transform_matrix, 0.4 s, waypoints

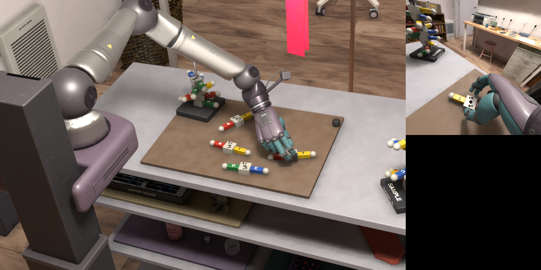R 468 -362 48, 18 -42 -89, -92 -40 0, 41, tips 15 19 124, 24 74 125, 6 75 125, -10 40 66, -21 39 59. Base. Camera -837 -837 1176, 69 40 -60, 42 -90 -12
matrix: 0.354 -0.918 0.180 0.468 -0.818 -0.397 -0.417 -0.362 0.454 0.000 -0.891 0.048; gripper: 0.041; thumb: 0.015 0.019 0.124; index: 0.024 0.074 0.125; middle: 0.006 0.075 0.125; ring: -0.010 0.040 0.066; little: -0.021 0.039 0.059
base: 0.000 0.000 0.000

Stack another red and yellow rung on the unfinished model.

matrix: 0.355 -0.917 0.181 0.468 -0.817 -0.398 -0.416 -0.361 0.454 0.000 -0.891 0.032; gripper: 0.029; thumb: 0.015 0.025 0.124; index: 0.024 0.068 0.125; middle: 0.006 0.066 0.125; ring: -0.010 0.041 0.065
